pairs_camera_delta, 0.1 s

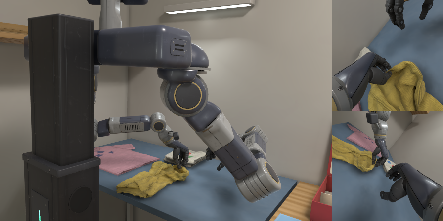R 200 216 1173, -25 86 45, -50 -51 70, 50, tips 15 14 124, 21 80 126, 4 80 125, -12 80 121, -28 82 109. L 60 253 1269, -5 99 14, -85 3 -53, 0, tips 18 -45 121, 23 -60 126, 4 -56 125, -13 -52 122, -28 -54 109. Base. Camera 484, 4 -99 -16

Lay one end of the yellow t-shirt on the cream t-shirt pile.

R: position x=+0 y=+0 z=+0 grip=+1 thumb thumb_x=+0 thumb_y=+0 thumb_z=+0 index index_x=+0 index_y=+0 index_z=+0 middle middle_x=+0 middle_y=+0 middle_z=+0 ring ring_x=+0 ring_y=+0 ring_z=+0 little little_x=+0 little_y=+0 little_z=+0 | L: position x=+5 y=-10 z=+3 rotation rx=+0.9 ry=+1.3 rz=-1.3 thumb thumb_x=+1 thumb_y=-25 thumb_z=-14 index index_x=-3 index_y=+20 index_z=-9 middle middle_x=+0 middle_y=+8 middle_z=-4 ring ring_x=+0 ring_y=+0 ring_z=+0 little little_x=+0 little_y=+0 little_z=+0
